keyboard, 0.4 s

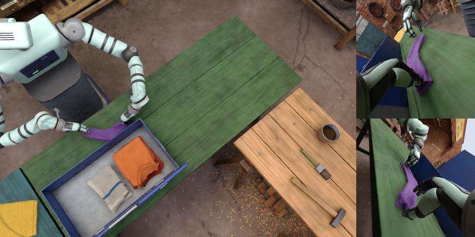R -485 1430 395, 30 95 -5, 94 -30 -15, 50, tips 12 8 105, 18 71 105, 3 71 106. L -255 1445 454, -5 100 -5, 73 7 68, 0, tips 11 -39 104, 18 -40 105, 4 -38 105. Base. Camera 1470, 2 95 31, 100 -2 0

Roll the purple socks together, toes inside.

R> a1 r1 l2 x1
